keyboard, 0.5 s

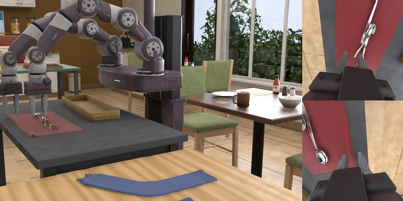R -602 333 1558, 0 100 0, -85 0 -53, 35. L -442 310 1422, -1 100 1, 87 1 50, 34. Base. Camera 372, 0 18 98, 100 0 0

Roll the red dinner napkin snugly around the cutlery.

R> s1 L> a13 f19 s81 q2
